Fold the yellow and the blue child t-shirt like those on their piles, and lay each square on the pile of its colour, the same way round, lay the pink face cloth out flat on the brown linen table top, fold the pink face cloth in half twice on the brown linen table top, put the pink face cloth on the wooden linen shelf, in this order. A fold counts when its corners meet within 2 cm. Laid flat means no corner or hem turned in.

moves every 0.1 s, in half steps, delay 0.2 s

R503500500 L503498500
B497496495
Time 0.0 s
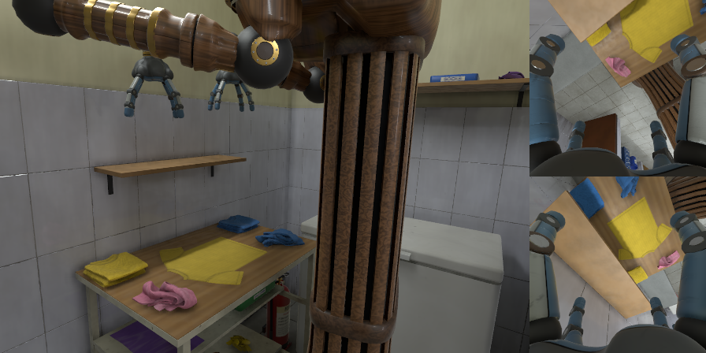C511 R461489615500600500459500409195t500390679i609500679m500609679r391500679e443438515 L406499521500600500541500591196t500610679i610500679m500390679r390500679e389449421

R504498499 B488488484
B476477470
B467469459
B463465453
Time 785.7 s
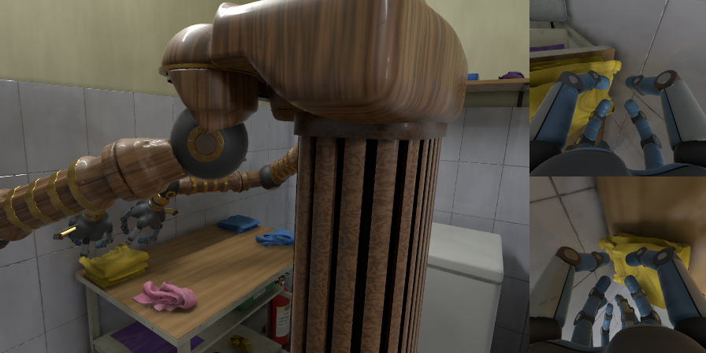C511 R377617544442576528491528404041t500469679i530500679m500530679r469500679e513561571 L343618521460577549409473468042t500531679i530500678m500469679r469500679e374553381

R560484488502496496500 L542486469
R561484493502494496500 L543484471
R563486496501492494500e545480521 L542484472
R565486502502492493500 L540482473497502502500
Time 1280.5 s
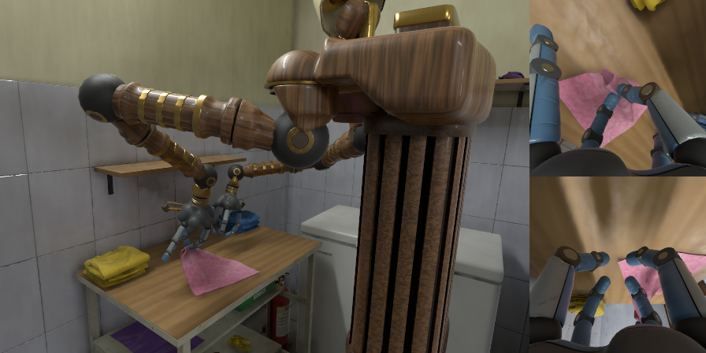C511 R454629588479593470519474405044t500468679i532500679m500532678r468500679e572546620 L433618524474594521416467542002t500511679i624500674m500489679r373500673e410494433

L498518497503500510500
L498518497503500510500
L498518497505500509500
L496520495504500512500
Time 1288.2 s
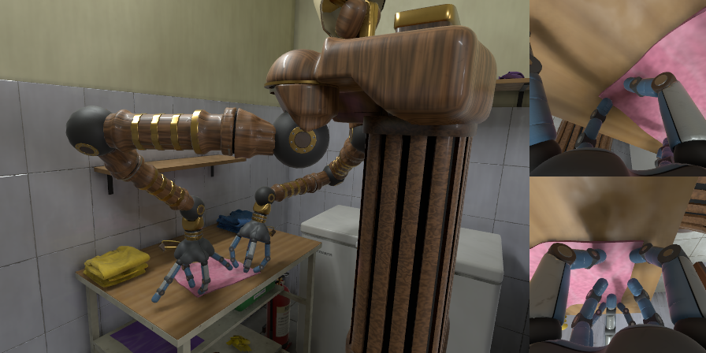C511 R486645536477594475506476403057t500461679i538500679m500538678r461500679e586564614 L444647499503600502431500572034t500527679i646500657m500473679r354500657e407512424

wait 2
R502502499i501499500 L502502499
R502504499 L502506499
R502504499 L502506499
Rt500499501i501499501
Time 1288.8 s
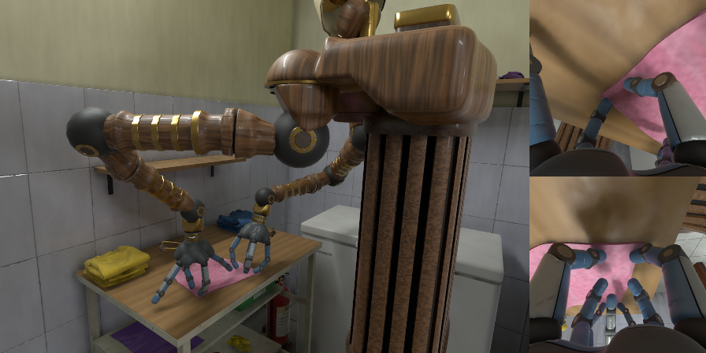C511 R486645536477594476506476403057t500462679i538500678m500538678r461500679e586564614 L444647499502600502431500572034t500527679i646500657m500474679r354500657e407512424

Rt500498501 L500504500
Ri502499501 L500502500
hold
Ri502499501
Rt500497501 Lm500499501
Lt500501501
Lm500498501
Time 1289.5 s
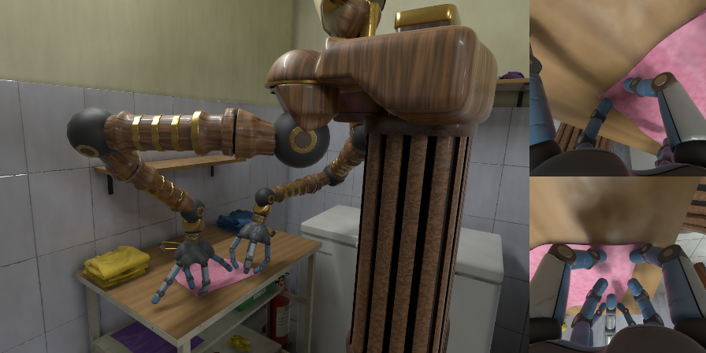C511 R486645536477594476506476403057t500462679i538500679m500538678r461500679e585564614 L444647499502600502431500572033t500526679i646500657m500474679r354500657e407512424

R502502499t500497501i503499501
hold
Rt500504501i496499501m500496501r505500500 Lt500495500m500504500
R504504502t500504500i495500500m500496500
Rt500505500i495500500m500495500r505500500 Lt500495500m500505500
R506504501t500505500i495500500m500494500r505500500 Lt500495500m500505500
R506504501i495499500r505500500 Lt500495500m500504500
R504504502t500504500i496499500m500495500r505500500 Lt500495500m500504500
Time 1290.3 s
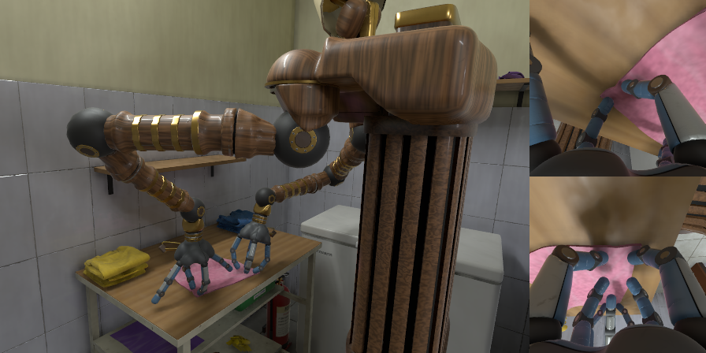C511 R487645536477594476506476403048t500467678i533501679m500534679r466500679e586564614 L444647500502600502431500572024t500521679i646500657m500478678r354500657e407512424

Rt500504501i496499501m500494500r506500500 Lt500495500m500504500
R504502502t500503501i496499501m500494500r506500500 Lt500496500m500504500
R504502502t500503501i496499501m500494500r506500500 Lt500496500m500504500
R504504502t500504500i495499500m500494500r506500500 Lt500496500m500504500
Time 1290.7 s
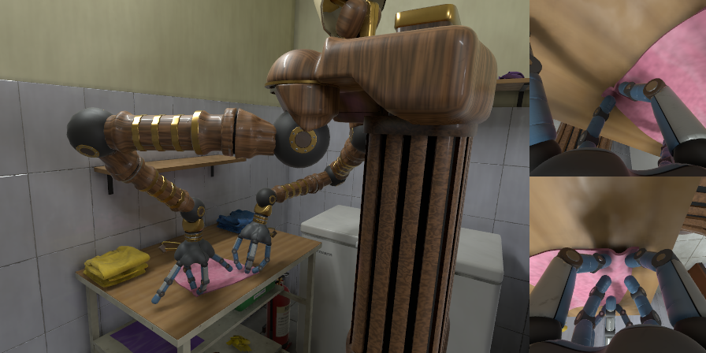C511 R487646537477594476506476403035t500474678i527501679m500528679r472500679e587564615 L444647500502600502431500573012t500514679i646500657m500483678r354500657e407512424

R504504502t500504501i495499500m500494500r506500500 Lt500496500m500504500
R504504502t500504501i495499500m500494500r506500500 Lt500496500m500505500
Rt500504500i495498500m500494499r506500499 Lt500495500m500501500
R504504502t500505500i494498500m500494500r506500500 Lt500498498m500503498
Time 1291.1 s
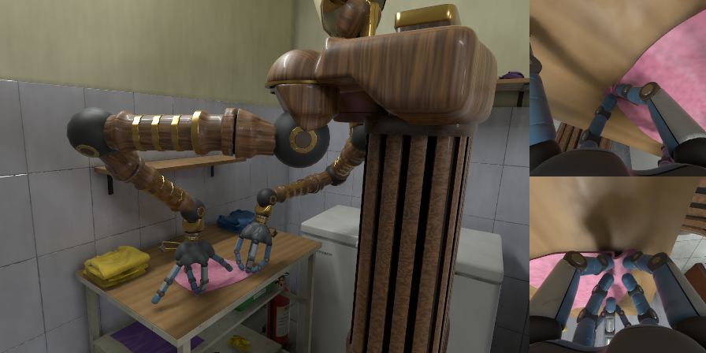C511 R488646538477594476506476403023t500479679i522502679m500521679r479500679e588564615 L444647499502600502431500572006t500511679i646500657m500486679r354500657e407512424

R504504502t500506500i493497500m500494500r506500500 Lt500494496i498500502m500509495r503500503
R504504502t500499500i493497499m500495500r506500500 Lt500491495i494500506m500514493r506500505
R504504502i494497499m500494499r507500499 Lt500490495i490500508m500515493r508500506
R502504503i493497499m500494499r507500499 Lr508500506
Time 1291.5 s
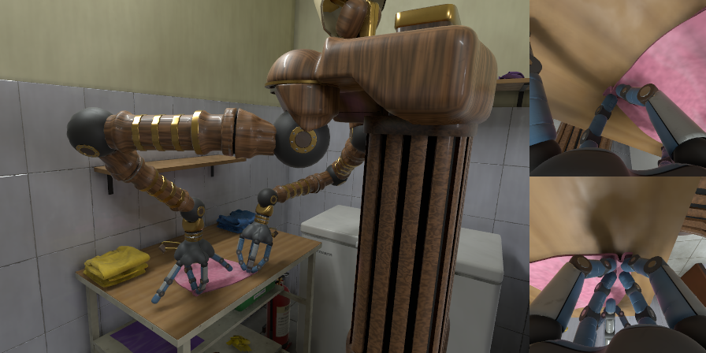C511 R489646538477594476506476403010t500485679i516503680m500515680r485500680e589563615 L444647500502600502431500573004t500510679i646500658m500486679r355500658e407512424

R502504503i493497499m500494499r507500499 Li492500506r508500506
R502504503i493497499m500493500r509500501 Li492500506r508500505
R502504503i491497500m500491500r510500499 Li492500505r508500505
R502504503i490497500m501490499 Li492500505r508500505
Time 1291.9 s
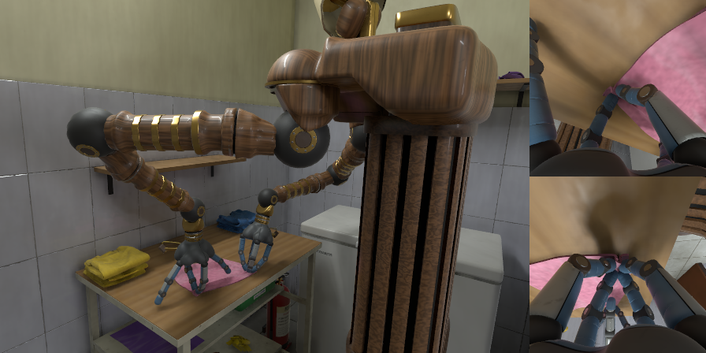C511 R489646539476594475506476403009t500483678i513503681m499512681r489500681e590563615 L444647500502600503431500573003t500509679i635500666m500487679r365500666e407512424

R501504502i489497498m501489497 Li492500505r507500504
Rt500503499i490497493m501486493r510502496 Li492500505r507500504
R501506502t500507497i486497489m502481490r514503493 Lr507500504
Rt500509496i483497487m503478488r517503491 Lr506500503
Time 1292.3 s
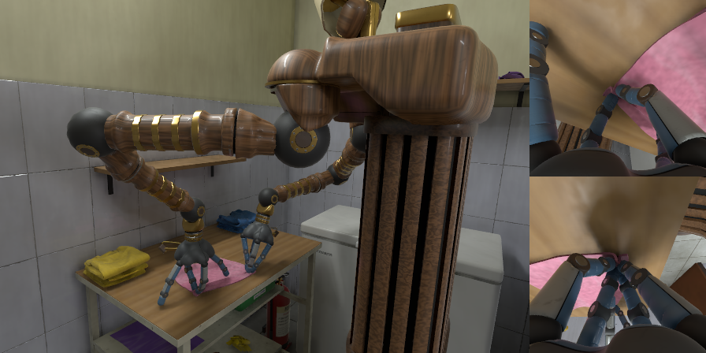C511 R489646539476594475506476403011t500481679i510503683m498512685r494497682e590563615 L444647500502600503431500573003t500509679i625500673m500487679r374500671e407512424

Ri483497489 Li499500500r506500503
Lr506500503
Li499500500
Li497500501
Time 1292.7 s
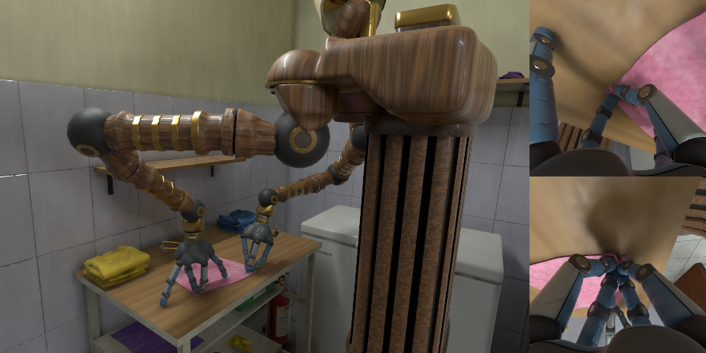C511 R489646539476594475506476403008t500483678i509503681m497511684r496496681e590563615 L444647500502600502431500573002t500509679i620500675m500487679r381500675e407512424

hold
Li496500501
Li497500501
R500498500 L500500497
R500492500 L499494498
R500486500 L499488498
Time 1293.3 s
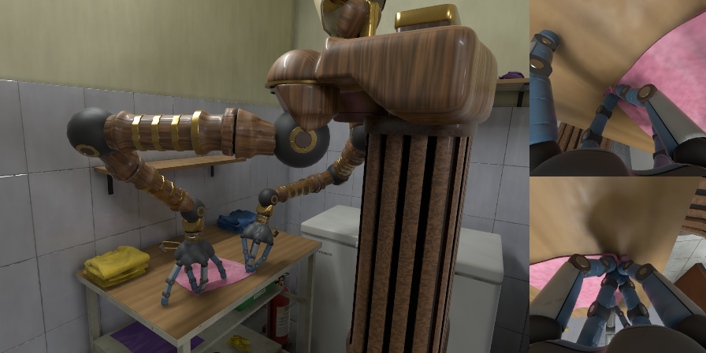C511 R489646539476594475506476403008t500483678i509503681m497511684r496496681e590563615 L444647500502600503431500573002t500509679i616500677m500487679r385500677e407512424

R500482500 L499482498
R500480500 L500482500
R498480501 L500482500
R498482501 L498482501
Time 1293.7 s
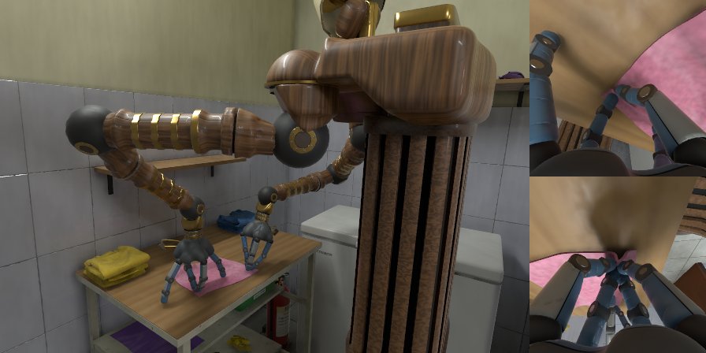C511 R489643539477594475506476403008t500483679i509502681m497510683r496496681e590561616 L444644500502600502431500572002t500509679i615500677m500488679r385500677e407510423

R500484500 L498482501
R500488500 L500486500
R500492500
hold
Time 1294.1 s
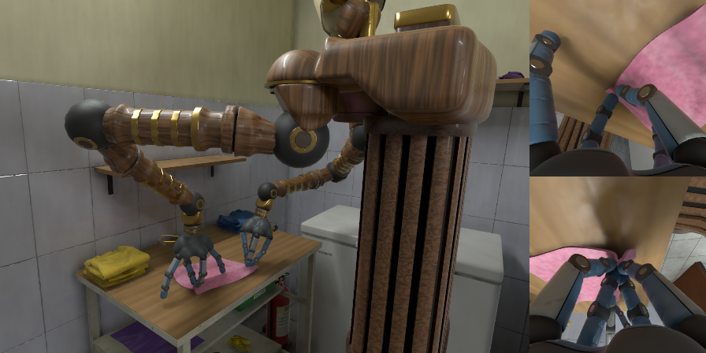C511 R489640540476594475506476403008t500483679i509502681m497510683r496496681e589560617 L444641500502600503431500573002t500509679i615500677m500488679r385500677e407507423

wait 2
R502500499
hold
R502502499
hold
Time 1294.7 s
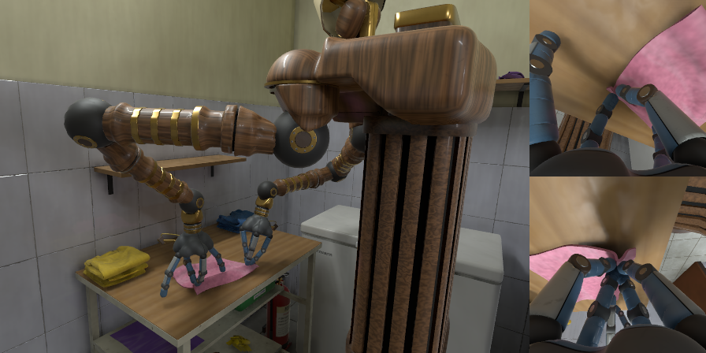C511 R488639540477594475506476403008t500483679i509502681m497510683r496496681e589559617 L443640500502600502431500572002t500509679i615500677m500488679r385500677e407507423

hold
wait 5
R502492499 L500492500
R501484502 L498486501
R500482503501500502500 L498482501503498500500
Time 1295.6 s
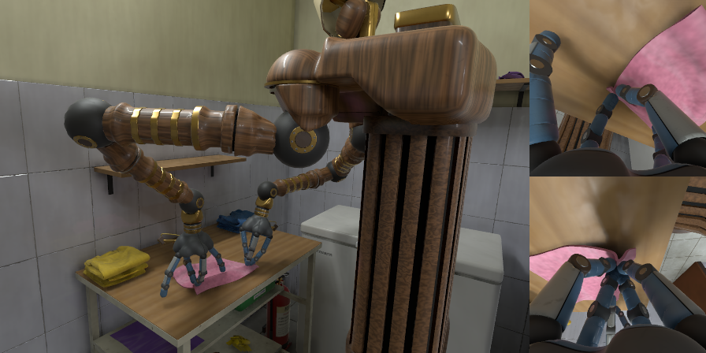C511 R488639540477594475506476403008t500483679i509502681m497510683r496496681e589559617 L443640500502600502431500572002t500509679i615500677m500488679r385500677e407507423

R497482502502498503500 L500480503504498502500
R495478504 L501478504
R497476505501498502500 L501478504501498502500
R495476507503498500500 L499476506502498503500e501482502
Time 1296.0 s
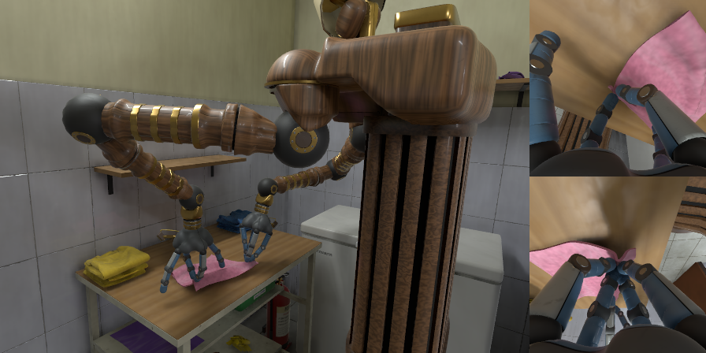C511 R488635541475594476507477403008t500482679i509502681m497510683r496496681e589557618 L443636501502600504430498572002t500509679i615500677m500488679r385500677e408504421

R495476507504500502500 L498474507502498503500e501478502
R495474509502500503500 L496474508502498503500
R493472511502498503500 L499474508
R493472511502498503500 L500472510504498502500
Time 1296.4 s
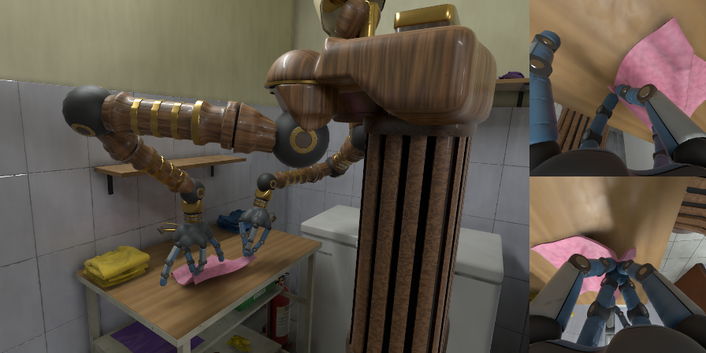C511 R486629543474594478508479402008t500482679i509502681m497510683r496496681e588554619 L442631503499600506429495571002t500509679i615500677m500488679r385500677e408500421

R493472511504498502500 L497470510504496502500
R492470512504498502500i483498491 L496468511
R490468513502498503500 L496468511502498503500
R490468516502498503500 L494470512505498503500
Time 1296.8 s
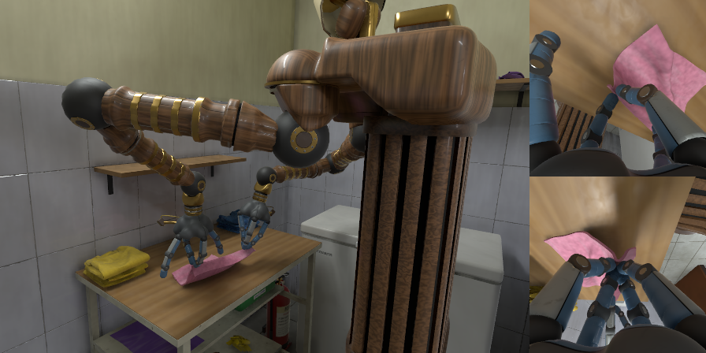C511 R484623546473594480510482402008t500482679i509502681m497510683r496496681e587549621 L441624506498600508428493569002t500509679i615500677m500488679r385500677e408496421

R492468516504498502500 L496468514505498503500e504478502
R491468517505498503500 L496466514504498502500
R491468517 L496466514502498503500
R489466519502498503500 L493466513502496503500
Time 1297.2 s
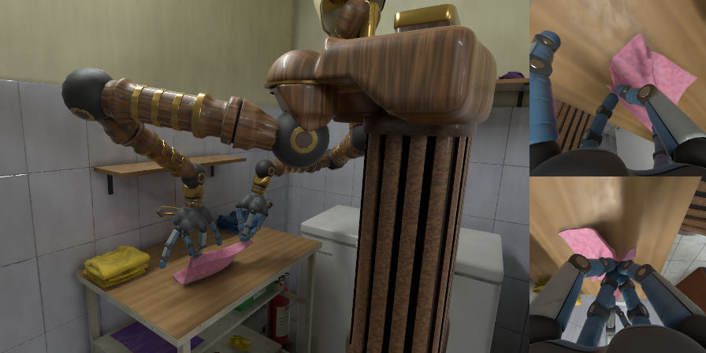C511 R482616550471594482512485402008t500482679i509502681m497510683r496496681e587544622 L440617509496599511427489568002t500509679i615500677m500488679r385500677e409491420

R489466519504498505500 L494466515504496502500
R489466519 L494466515504498502500
R489466519504498502500 L494466515505498503500
R488466520505498503500 L491466515505498503500
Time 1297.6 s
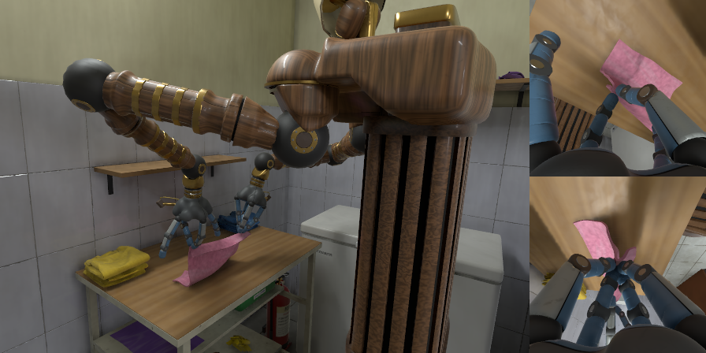C511 R479609555469594483513487402008t500482679i509502681m497510683r496496681e588540624 L438610513493599513426486566002t500509679i615500677m500488679r385500677e410486420

R488466520505498503500 L491466515504498502500e507478505
R487464523 L492466516502496503500e505478506
R487466523502498503500 L494464518504496505500e505482506
R488466520504498505500 L495466517505498503500e505484503
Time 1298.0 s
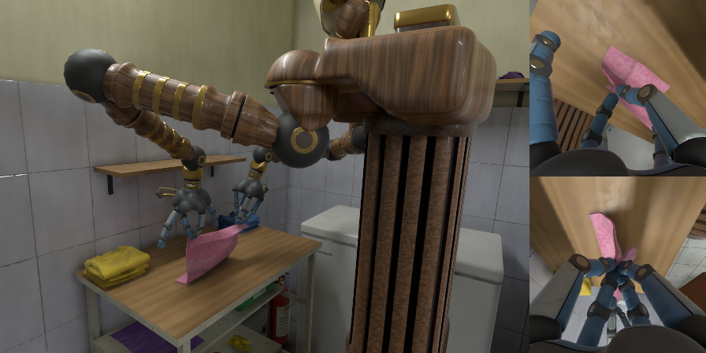C511 R476602560468594486515491402008t500482679i509502681m497510683r496496681e587534625 L436602517491598516425482563002t500509679i615500677m500488679r385500677e412481420

R488466520505498503500 L494466515504498502500e503488500
R488466520504498502500 L492466516504498502500e498508494
R488468520504498502500 L491468515504498502500e493524488
R486468521505498503500 L491470515504498502500e495518494
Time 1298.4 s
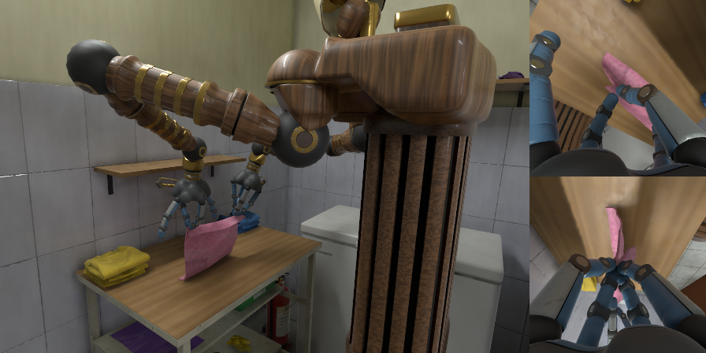C511 R473594565466593488517494402008t500482679i509502681m497510683r496496681e587529626 L434595521488598519424479561002t500509679i615500677m500488679r385500677e412479420

R488468520 L492468516505498503500
R489470519502500503500 L495470517504498505500
R488470520504500505500 L495470517502498503500
R489472521504498502500 L494472515504498502500
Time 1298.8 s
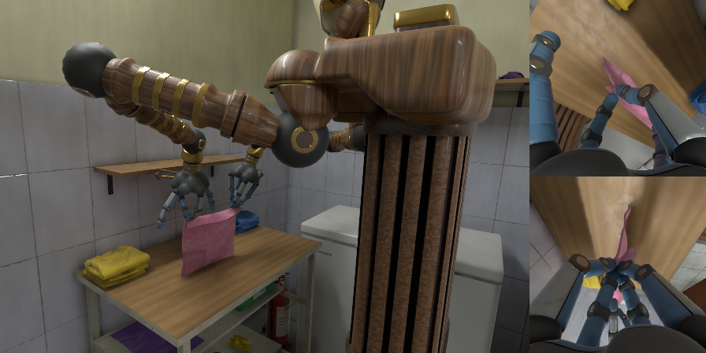C511 R470588570464593490518497402008t500482679i509502681m497510683r496496681e587525626 L432588525486597521424476560002t500509679i615500677m500488679r385500677e412479419

R489472519504498502500 L493472513504498502500e496514498
R490472516 L493472513504498502500e492528496
R490474516502500503500 L494476512504498502500e494524502
R490476516504498502500 L494476512502498503500
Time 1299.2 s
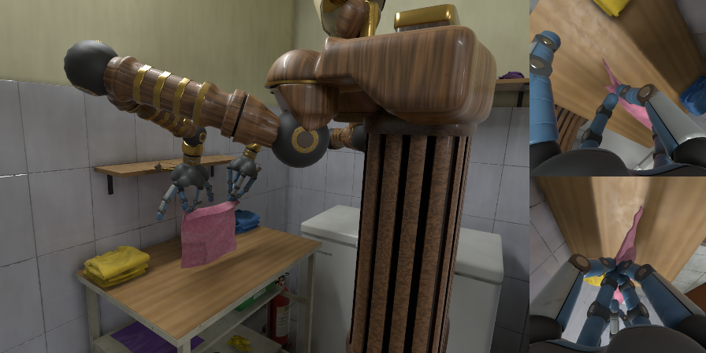C511 R467582575462592492519499402008t500482679i509502681m497510683r496496681e587521627 L430582529484596524423473558002t500509679i615500677m500488679r385500677e412481418

R491478515504498502500 L496476514502498503500
R493478513502500503500 L496478511
R492480512502500503500e496484501 L496480508504500502500
R492480512e496484501 L496482508504498502500
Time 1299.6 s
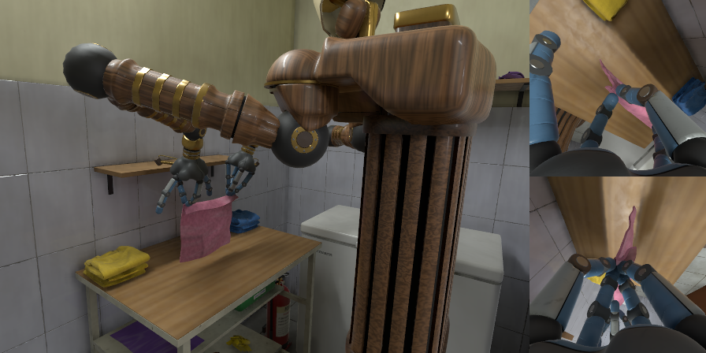C511 R465577579461592494519502402008t500482679i509502681m497510683r496496681e587518627 L429577532482595525423471556002t500509679i615500677m500488679r385500677e412480419

R493482508 L498484507
R497490505501500502500 L500490503
R500498500
hold
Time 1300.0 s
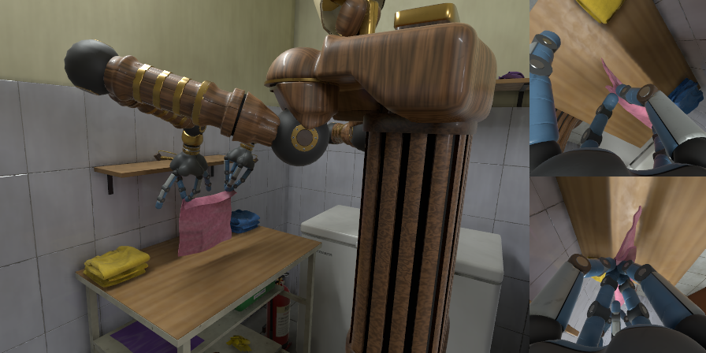C511 R463574581460591494520503402008t500482679i509502681m497510683r496496681e586516627 L428574534482595526422470555002t500509679i615500677m500488679r385500677e412479420

hold
hold
hold
hold
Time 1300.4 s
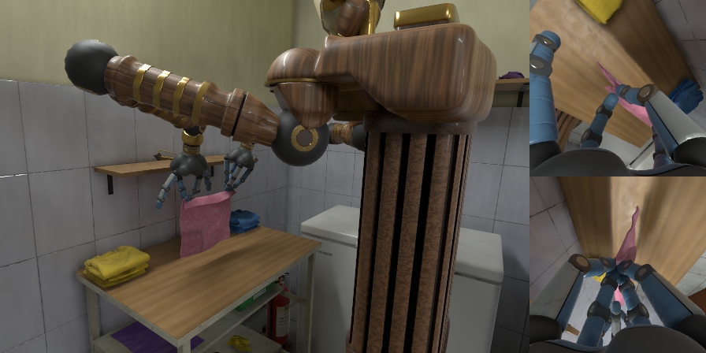C511 R463574581460591495520503402008t500482679i509502681m497510683r496496681e587516627 L428574534482595526422470555002t500509679i615500677m500488679r385500677e412479419

R500498497
hold
hold
hold
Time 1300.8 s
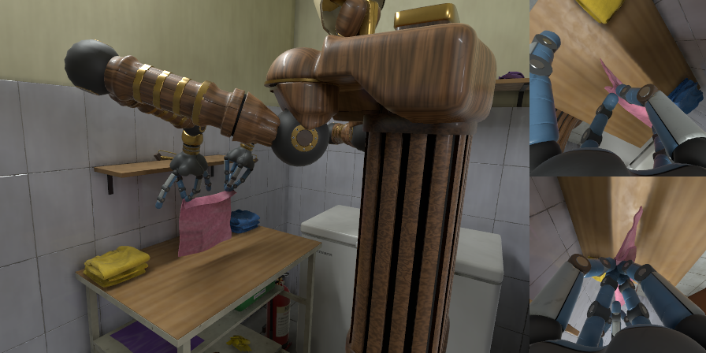C511 R463574581460591495520503402008t500482679i509502681m497510683r496496681e586516627 L428574534482595526422470555002t500509679i615500677m500488679r385500677e412479419

hold
hold
hold
hold
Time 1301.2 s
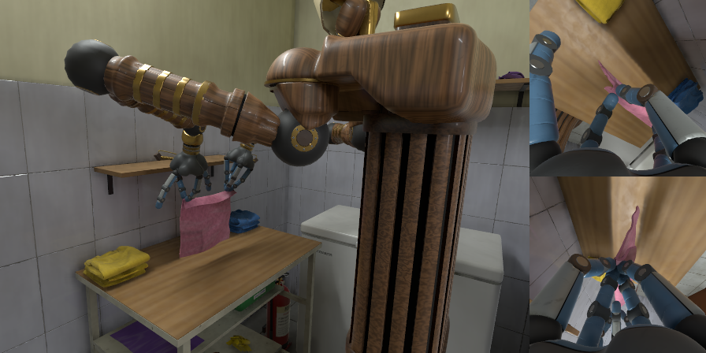C511 R463574581460591495520503402008t500482679i509502681m497510683r496496681e586516627 L428574534482595526422470555002t500509679i615500677m500488679r385500677e412479419

hold
hold
hold
hold
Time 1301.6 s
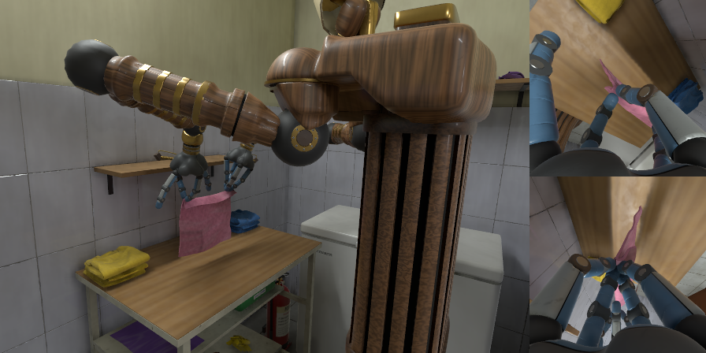C511 R463574581460591495520503402008t500482679i509502681m497510683r496496681e586516627 L428574534482595526422470555002t500509679i615500677m500488679r385500677e412479419

hold
hold
hold
hold
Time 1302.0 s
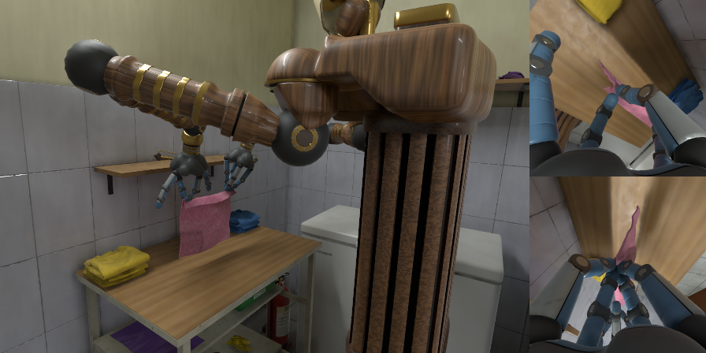C511 R463574581460591495520503402008t500482679i509502681m497510683r496496681e586516627 L428574534482595526422470555002t500509679i615500677m500488679r385500677e412479419

hold
hold
hold
hold
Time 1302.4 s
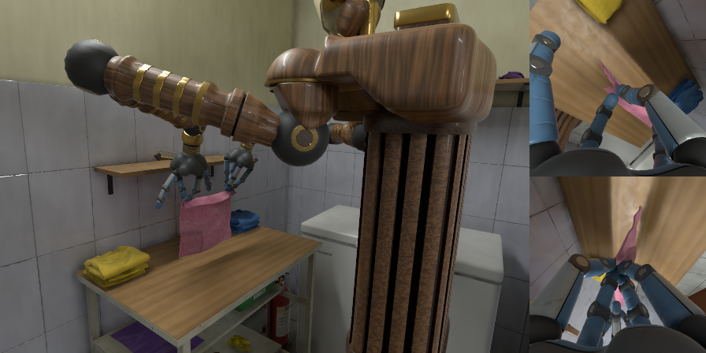C511 R463574581460591495520503402008t500482679i509502681m497510683r496496681e586516627 L428574534482595526422470555002t500509679i615500677m500488679r385500677e412479419

hold
hold
hold
hold
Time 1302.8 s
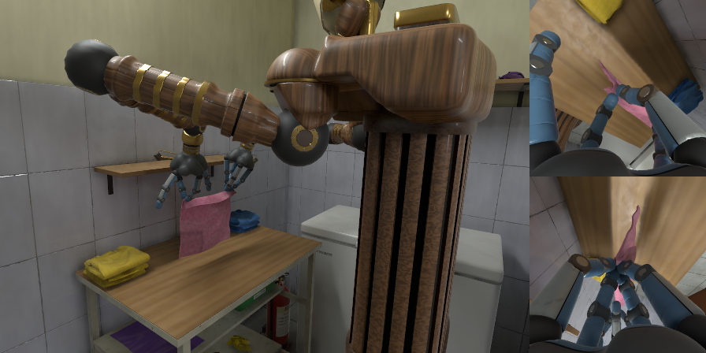C511 R463574581460591495520503402008t500482679i509502681m497510683r496496681e586516627 L428574534482595526422470555002t500509679i615500677m500488679r385500677e412479419

hold
hold
hold
hold
hold
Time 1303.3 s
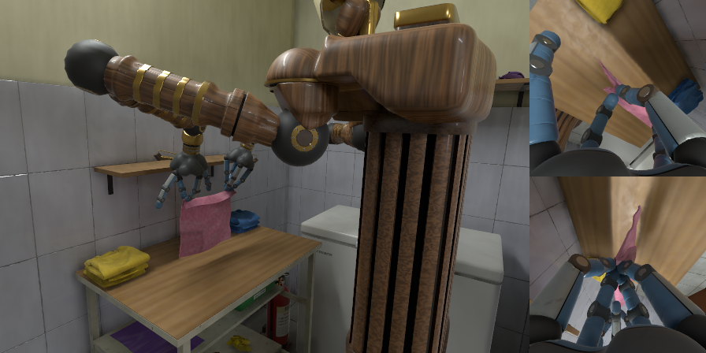C511 R463574581460591495520503402008t500482679i509502681m497510683r496496681e586516627 L428574534482595526422470555001t500509679i615500677m500488679r385500677e412479419

hold
hold
hold
hold
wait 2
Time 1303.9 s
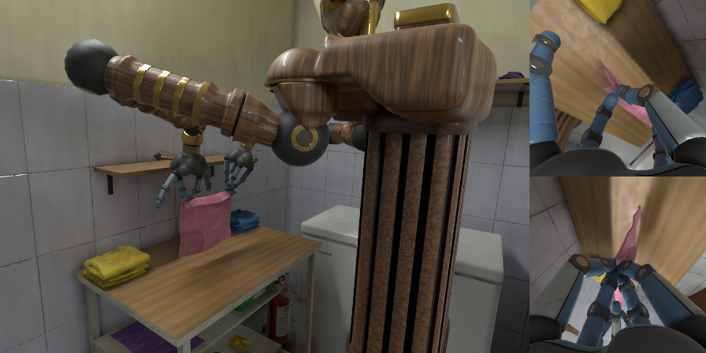C511 R463574581460591495520503402008t500482679i509502681m497510683r496496681e586516627 L428574534482595526422470555001t500508679i615500677m500488679r385500677e412479419

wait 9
R500498497502498499500 L502498499501500502500
R500498497503498500500 L500500500
R497500500 L497502502502500503500
R494502502502500503500 L494502502
R492504503502500503500 L492502503502500503500
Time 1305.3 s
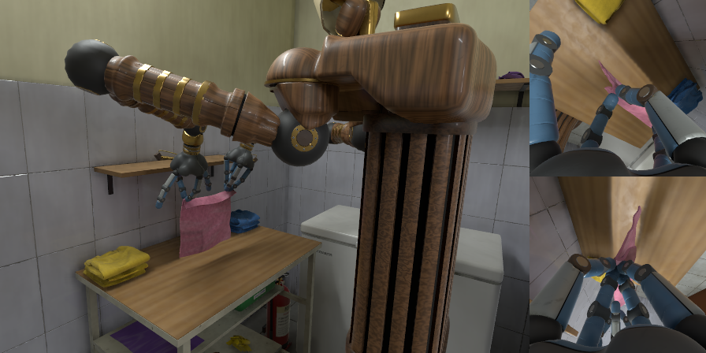C511 R463574581460591495520504402008t500482679i509502681m497510683r496496681e586516627 L428575534481594527423469555001t500508679i615500677m500488679r385500677e412479420

R491504505502500503500 L489504506504500505500
R488504507504500505500 L488506507504500505500
R486506508505500506500 L488506507504500505500
R486508508505500506500 L486506508505500506500
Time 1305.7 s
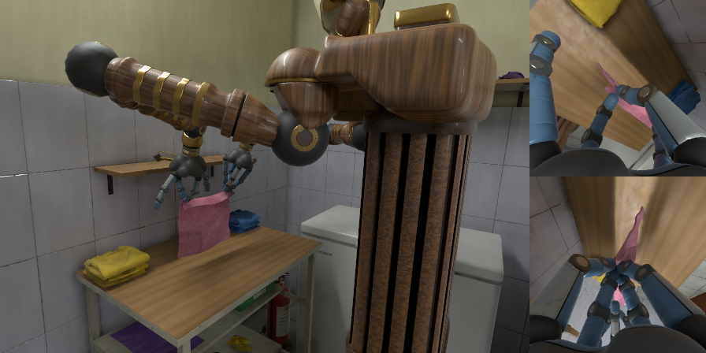C511 R460575583458591497521506402008t500482679i509502681m497510683r496496681e585517627 L426576536478593529424465554001t500508679i615500677m500488679r385500677e412480420

R485508510503500508500 L485508510505500506500
R485508510505500506500 L483508511505500506500
R485508510505500506500 L483508511505500506500
R482508509505500506500 L483508511505500506500e500508510
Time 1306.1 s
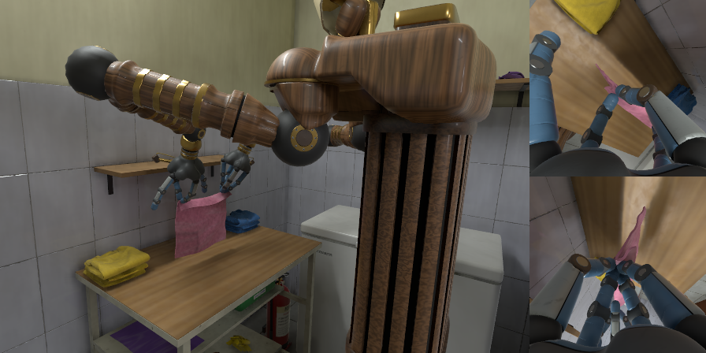C511 R457577585453589499520510403008t500482679i509502681m497510683r496496681e585520627 L422578539474591531425461553001t500508679i615500677m499488679r385500677e411482421

R483508511505502506500e493506501 L483508511505500506500
R483506511504502505500e493506501 L483506511505500506500
R482504512504500505500e489510499 L483506511504500505500
R483506511504500505500e492512499 L483506511502500503500
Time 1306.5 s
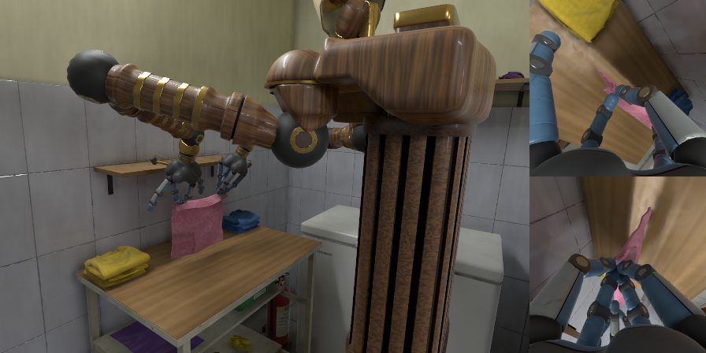C511 R453579588450587503519514403008t500482679i509502681m497510683r496496681e584521627 L418580542470589534427456552001t500508679i615500677m499488679r385500677e411484423

R485508510e489510499 L482506509502500503500
R485506510502500503500 L485506507504500505500
R486506508502500503500 L486506508
R487504506502500503500 L488504507502500503500
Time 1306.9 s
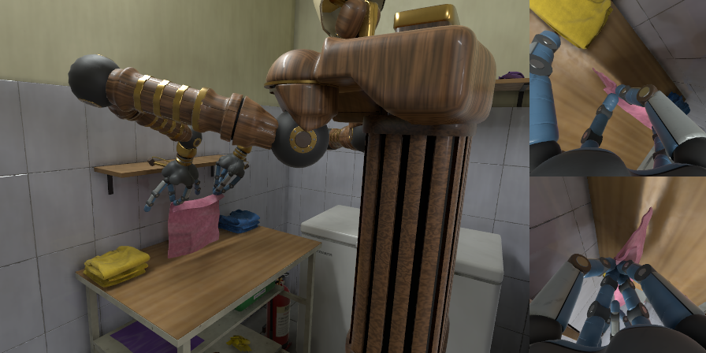C511 R448581591448585504519516403008t500482679i509502681m497510683r496496681e582523626 L413581545468588536428453551001t500508679i615500677m499488679r385500677e411486424

R488502507502500503500 L489502506502500503500
R491502505502500503500 L492502506
R492502503 L494502505501500502500
R497500502501500502500 L497500502
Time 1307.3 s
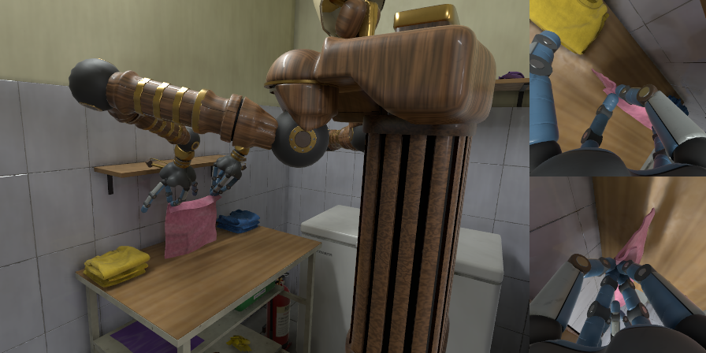C511 R445582593446584505519518403008t500482679i509502681m497510683r496496681e581524626 L410583547466586537429451551001t500508679i615500677m499488679r385500677e410487425

R498498501 L497500500501500502500
hold
hold
R503502495 L502502496
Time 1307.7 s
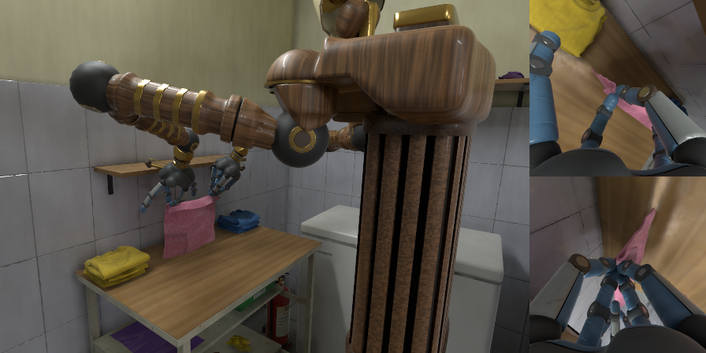C511 R444583594445584506519519404008t500482679i509502681m497510683r496496681e581525626 L409583548465586538430450550001t500508679i615500677m499488679r385500677e410488425

R506506495 L505506496
R506510495 L506508495
R506510495 L508510494
R507512492 L507512492
